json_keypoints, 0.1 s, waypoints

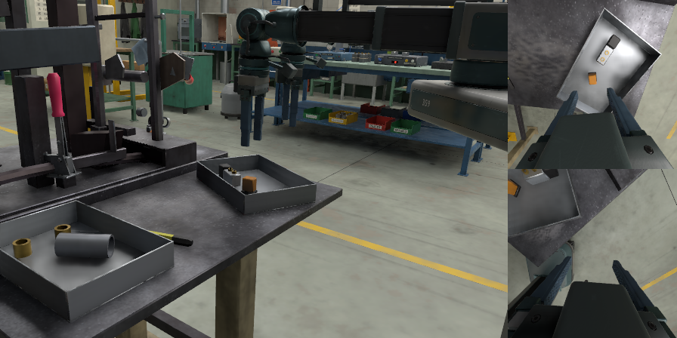R 419 -433 885, 0 0 -100, 0 -100 0, 80. L 556 -211 885, 0 0 -100, -54 -84 0, 56. Camera 706 717 1109, -16 -94 -30, -99 16 4
{"right": {"points": [419.2, -433.6, 1004.7, 418.9, -383.5, 884.7, 419.0, -483.5, 884.6]}, "left": {"points": [555.5, -211.5, 1004.7, 535.3, -243.3, 884.6, 576.4, -178.8, 884.9]}}

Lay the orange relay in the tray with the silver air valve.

{"done": true}
